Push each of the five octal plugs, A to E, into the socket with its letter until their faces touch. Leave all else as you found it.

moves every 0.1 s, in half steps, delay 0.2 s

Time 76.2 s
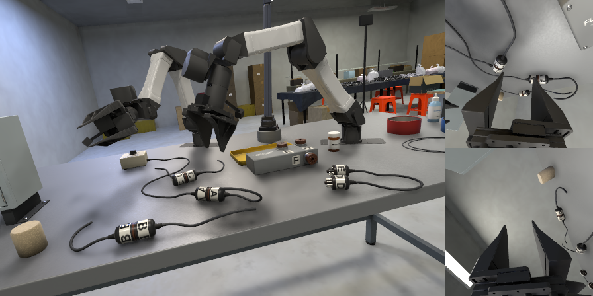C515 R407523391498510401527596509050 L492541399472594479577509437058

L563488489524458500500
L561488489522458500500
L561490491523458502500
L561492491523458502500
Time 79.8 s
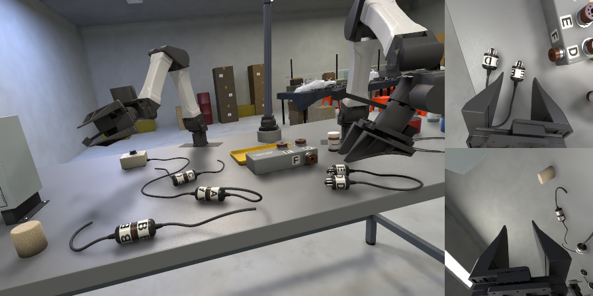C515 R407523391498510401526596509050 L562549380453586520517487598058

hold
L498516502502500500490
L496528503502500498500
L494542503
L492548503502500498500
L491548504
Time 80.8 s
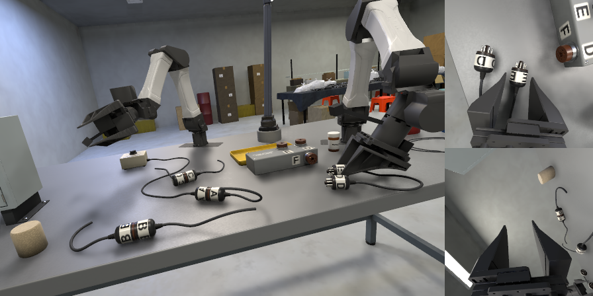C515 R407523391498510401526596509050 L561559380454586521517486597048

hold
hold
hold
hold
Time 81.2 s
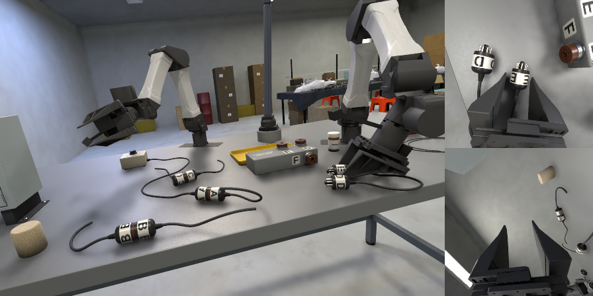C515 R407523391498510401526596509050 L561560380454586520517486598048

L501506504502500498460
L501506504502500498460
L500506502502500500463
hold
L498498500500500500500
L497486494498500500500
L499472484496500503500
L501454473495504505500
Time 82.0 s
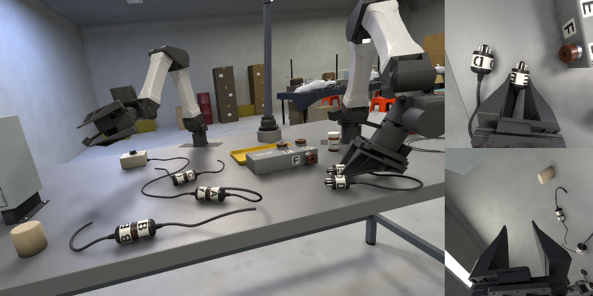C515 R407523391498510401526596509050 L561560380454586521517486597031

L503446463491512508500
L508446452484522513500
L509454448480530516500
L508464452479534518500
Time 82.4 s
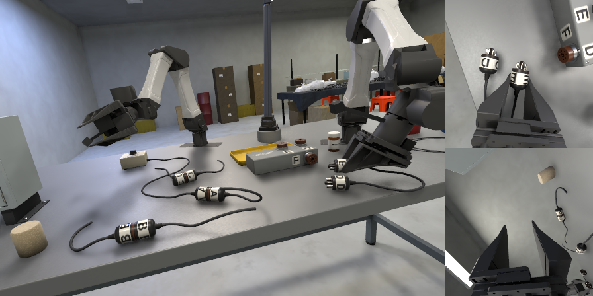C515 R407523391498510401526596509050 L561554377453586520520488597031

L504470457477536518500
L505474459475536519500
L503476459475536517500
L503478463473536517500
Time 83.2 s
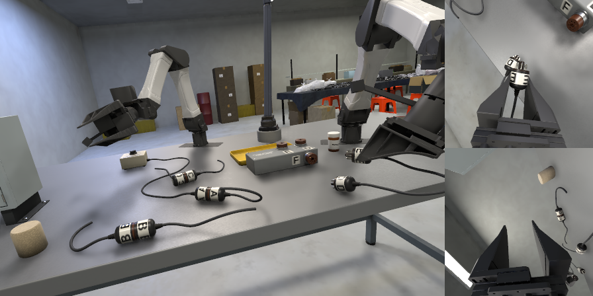C515 R407523391498510401526596509050 L563544363445582518558522578031

L497484482473536517500
L497486484473534517500
L498486488473534517500
L494488491473536519500
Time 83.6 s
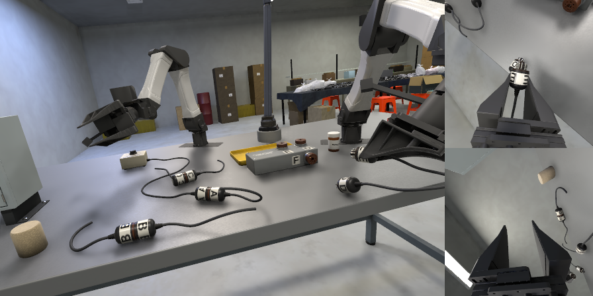C515 R407523391498510401526596509050 L562542360442579518569537562031

L493488495471536519500
L492490499471534519500
L490488502471534517500
L489486506471534517500
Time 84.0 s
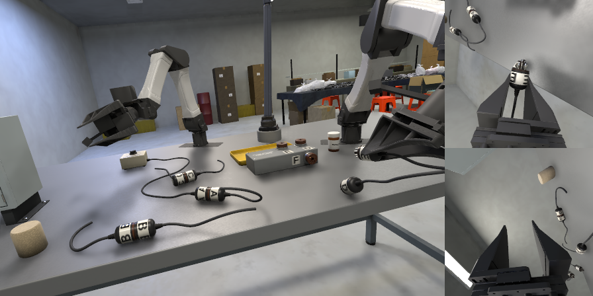C515 R407523391498510401526596509050 L562540358438576518576554536031

L488484510469534518500
L488484512469534518500
L487484517469534520500
L485482519471534519500
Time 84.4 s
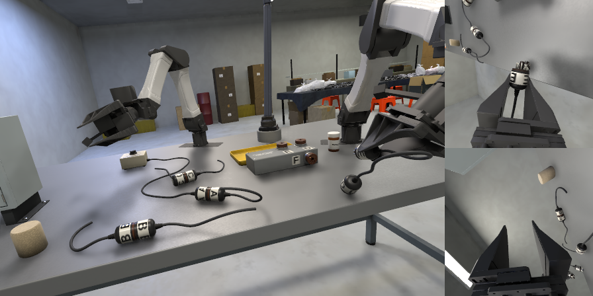C515 R407523391498510401526596509050 L561539359434573518575565511031

L484484521471534519500
L484486523469534518500
L483488528469532518500
L481486532469532520500
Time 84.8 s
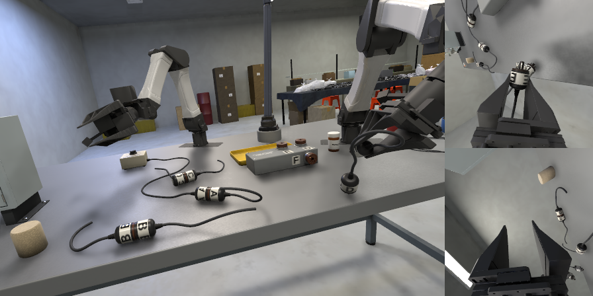C515 R407523391498510401526596509050 L559538362432570519569571487031

L480486534469532520500
L480486536469532520500
L478486538469532520500
L479486540469532520500
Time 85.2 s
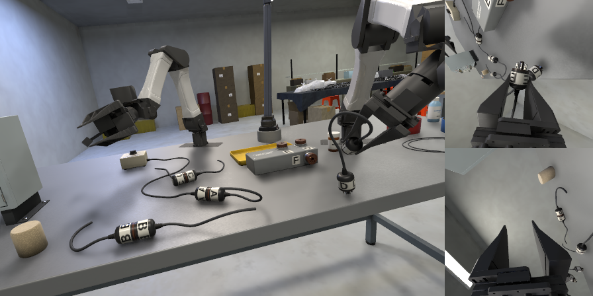C515 R407523391498510401526596509050 L557537368428567520556572459031

L478488545469532520500
L476488549469532520500
L473488554469532520500
L469486556469530522500
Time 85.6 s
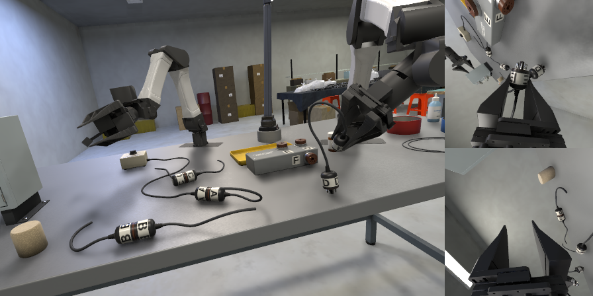C515 R407523391498510401526596509050 L554536374426563522539567437031

L468486561469530522500
L471486562469530522500
L471486564469530522500
L469486565467530522500
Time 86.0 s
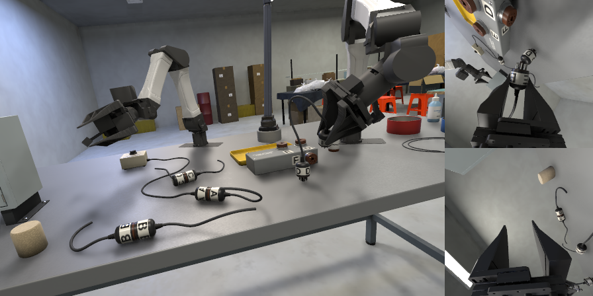C515 R407523391498510401526596509050 L550536383424560525521559422031

L467488567467530522500
L466492569467530522500
L464494573469528522500
L465494577469528522500
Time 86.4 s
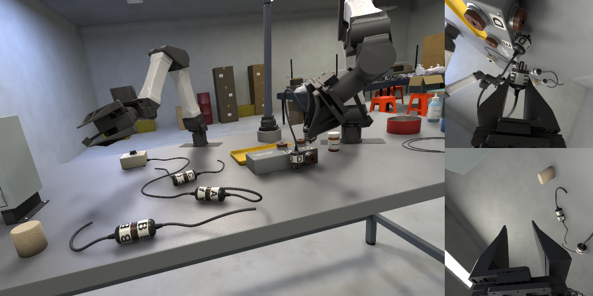C515 R407523391498510401526596509050 L545535393422557527500544410031

L467494575469526520500
L470496570473524517500
L475502563480518512500
L481506552
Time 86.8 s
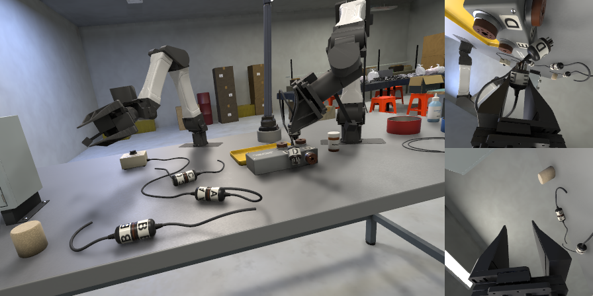C515 R407523391498510401526596509050 L540535405421553530481525405031

L486508537
L492508522
L496506513
L499504506
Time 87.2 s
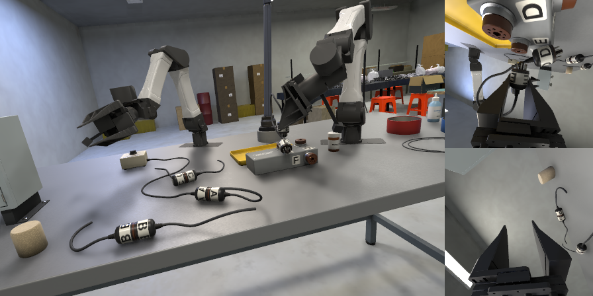C515 R407523391498510401526596509050 L536535414421552531472515405031

L499502504
hold
hold
hold
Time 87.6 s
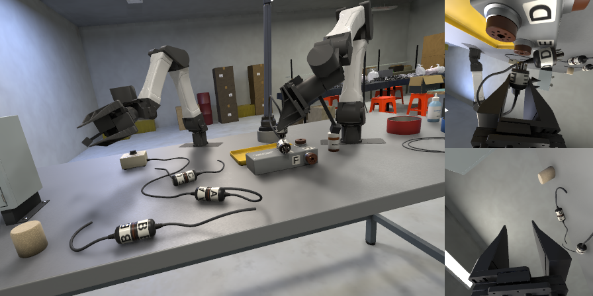C515 R407523391498510401526596509050 L535536415421552531472515405031

R512500498501500496506 L500476498
R530500497504496491500 L499452492498500502500
R556498496507488481500 L498438486
R581496498511482472500 L496440480498500502500
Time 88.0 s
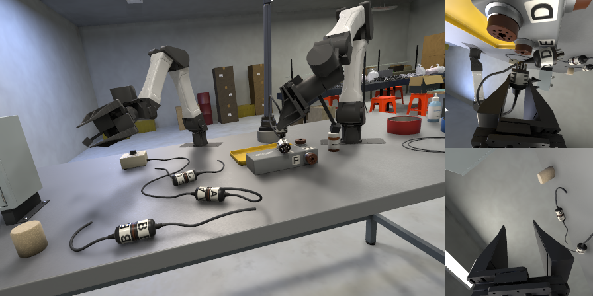C515 R408523390498510401528596509056 L536535415421552531473516405031

R596494501514478465500 L498448478
R603496508516476463500 L496454476
R606498515518476462500 L496458476
R609502521520476462500 L495462474
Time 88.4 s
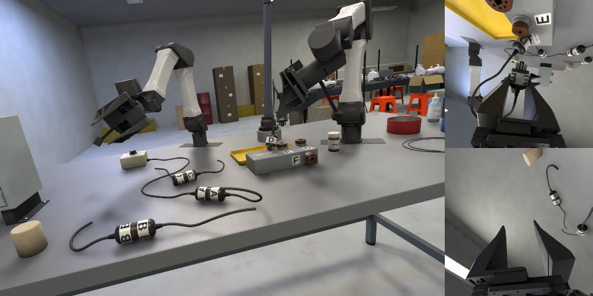C515 R423522390513516402543588520056 L535525411421553531473515405031

R613502528522478464500 L497464474
R615504532524478463500 L497464474
R617504538524478465500 L497466474
R619506542527478467500 L495466472
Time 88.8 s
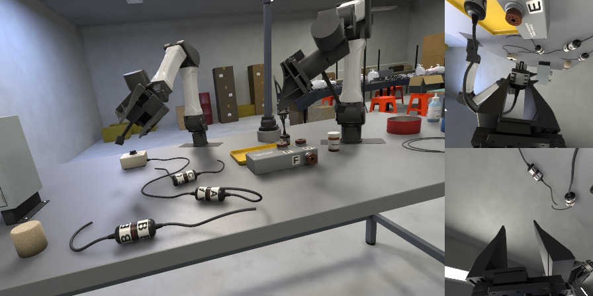C515 R442522394530523407557573537056 L535520407421553531473515405031

R621506549529480468500 L495468472
R624508555529480470500 L495468474501500504500
R622510557530482472500 L498470476
R618510560532482476500 L496472476
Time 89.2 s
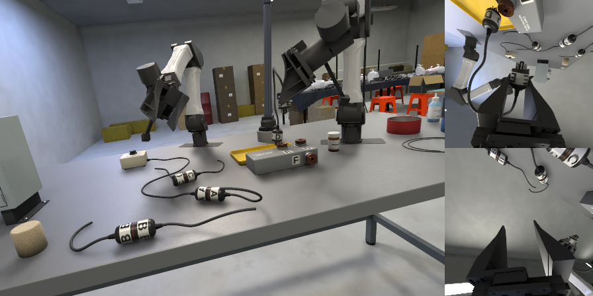C515 R460522400544529415563557552056 L535516403421553531473515405031

R615510563533484478500 L496474476
R611510565533484480500 L496474478
R611506565531486482500 L499480484
R612508567531486482500
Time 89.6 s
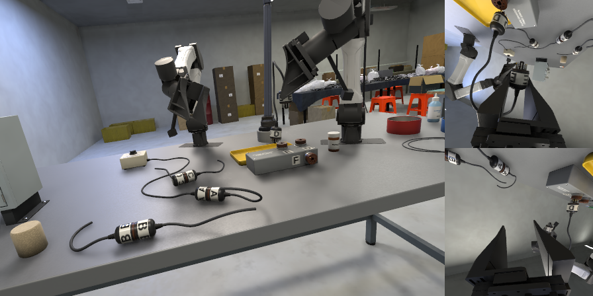C515 R482524412559537428563534569056 L535512399421552531473515405031

R612510567532488484500 L497490496
R609512566532488486500
R602516561531490490500
R593516552527490493500
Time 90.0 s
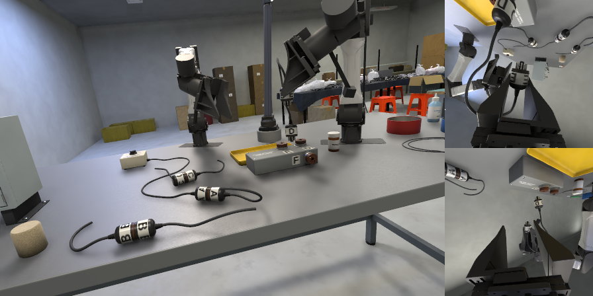C515 R499525421567542439560517578056 L535511398421553531473515405031

R573512536517494495500
R555508521
R534502506
R520498500
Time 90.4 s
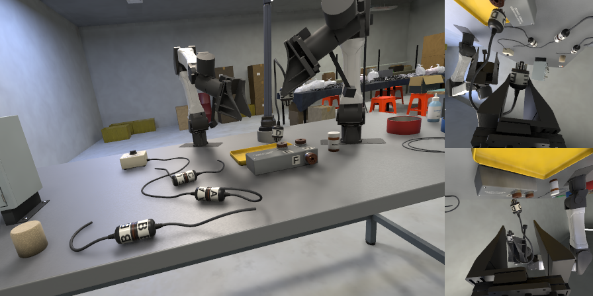C515 R513528430572547449556503583056 L535511398421553531473515405031

hold
hold
R504496497498500500500
hold
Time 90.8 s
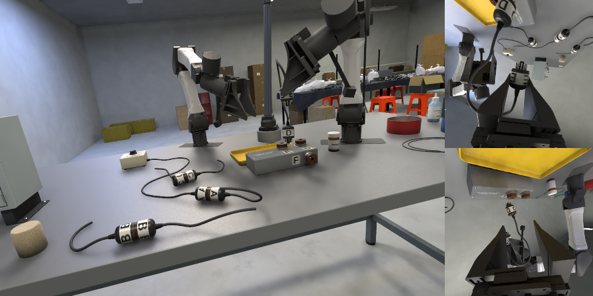C515 R517528431572547450556502583056 L535511398421553531473515405031

hold
R501496496
hold
hold
